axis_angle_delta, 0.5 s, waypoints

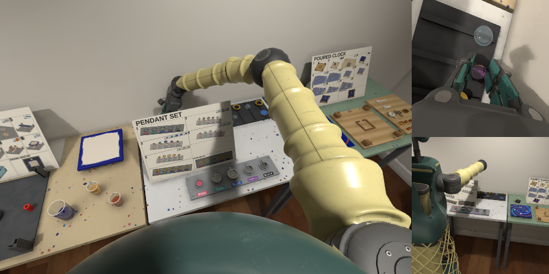R 921 -16 859, 3 44 -90, 100 1 4, 32. Base. Head -16 51. Camera 123 -22 1635, 60 -17 -78, -28 -96 0

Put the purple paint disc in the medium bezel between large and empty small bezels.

position: -0.5 -2.1 2.8; rotation: -0.38 0.64 -0.67 0.4; gripper: 2.7
base: 0.0 0.0 0.0
